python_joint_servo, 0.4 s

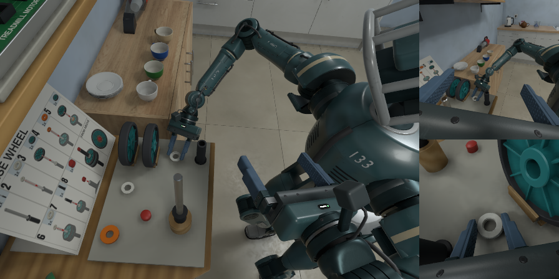R joints 79 74 -112 106 -53 18 -61, 465 -260 829, 45 62 -64, 81 -59 0, 40. L joints 65 40 -16 122 -66 71 -19, 341 71 1266, 6 -97 -22, -97 -1 -24, 110. Torso joints 365. Base. Camera 527 253 1625, -20 -56 -80, -97 24 7
right.servo_j([1.384, 1.298, -1.948, 1.848, -0.918, 0.317, -1.059])
right.gripper.move(0.040)
left.servo_j([1.134, 0.694, -0.287, 2.133, -1.143, 1.231, -0.326])
left.gripper.move(0.110)
torso.move(0.365)
base.move(0.000, 0.000, 0.000)

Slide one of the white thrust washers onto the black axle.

right.servo_j([1.507, 1.346, -1.935, 1.900, -0.988, 0.447, -0.950])
right.gripper.move(0.030)
